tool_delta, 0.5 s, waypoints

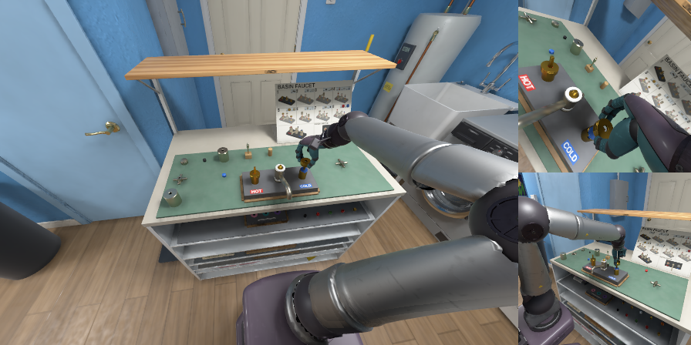R 178 449 493, 0 100 0, -51 0 86, 32, tips 15 24 124, 24 68 125, 6 72 125, -10 43 56, -22 42 51. Base. Head -7 46. Camera 580, 0 72 70, 100 0 0

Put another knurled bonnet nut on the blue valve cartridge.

R500500507500500500485t502526492i498488497m500486495r500500500l500500500 B500500500
